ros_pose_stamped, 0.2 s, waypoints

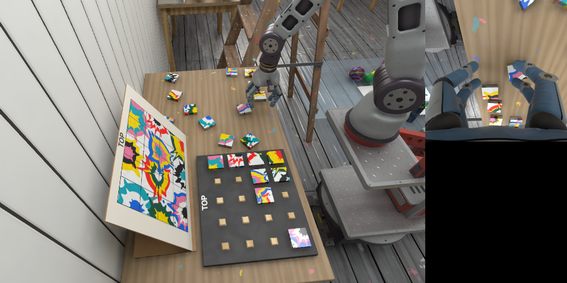R 647 -162 74, 1 1 -100, 100 -2 1, 59, tips 18 -38 146, 18 38 147, -18 38 146, -18 -38 147. Camera 896 555 746, -5 -62 -78, -100 9 -1
pose: {position: {x: 0.6469, y: -0.1625, z: 0.0739}, orientation: {x: 0.714, y: 0.700, z: 0.009, w: 0.000}}
gripper: {position: 0.0594}
thumb: {thumb_x: 0.0184, thumb_y: -0.0378, thumb_z: 0.1463}
index: {index_x: 0.0184, index_y: 0.0375, index_z: 0.1467}
middle: {middle_x: -0.0184, middle_y: 0.0377, middle_z: 0.1465}
ring: {ring_x: -0.0184, ring_y: -0.0383, ring_z: 0.1468}

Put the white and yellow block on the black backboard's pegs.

pose: {position: {x: 0.6352, y: -0.2217, z: 0.0698}, orientation: {x: 0.716, y: 0.698, z: 0.002, w: 0.006}}
gripper: {position: 0.0596}
thumb: {thumb_x: 0.0185, thumb_y: -0.0378, thumb_z: 0.1463}
index: {index_x: 0.0184, index_y: 0.0376, index_z: 0.1467}
middle: {middle_x: -0.0184, middle_y: 0.0382, middle_z: 0.1465}
ring: {ring_x: -0.0184, ring_y: -0.0379, ring_z: 0.1467}
